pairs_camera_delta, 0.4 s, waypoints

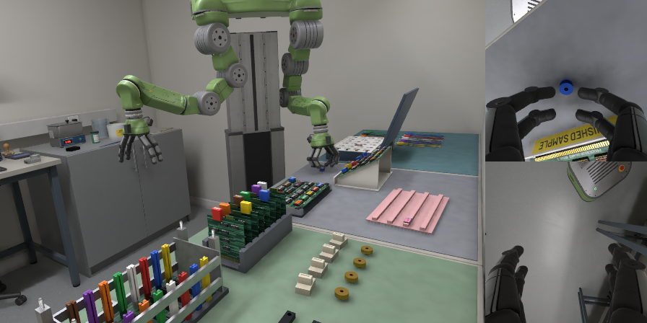R -376 -11 1245, 6 96 26, 92 4 -39, 126, tips 18 -74 147, 18 74 147, -18 74 147, -18 -74 147. L 344 28 1412, 13 99 10, 90 -16 41, 29, tips 18 23 130, 18 -23 131, -18 -22 131, -18 22 130. Base. Camera 425, -6 -96 -26

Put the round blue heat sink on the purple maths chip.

R: position x=+0 y=+0 z=+0 middle middle_x=+0 middle_y=+0 middle_z=+0 | L: position x=+1 y=+13 z=+3 grip=-3 thumb thumb_x=+0 thumb_y=-3 thumb_z=+0 index index_x=+0 index_y=+3 index_z=+0 middle middle_x=+0 middle_y=+3 middle_z=+0 ring ring_x=+0 ring_y=-3 ring_z=+0 | base forward=+0 left=+0 turn_left=+0.0
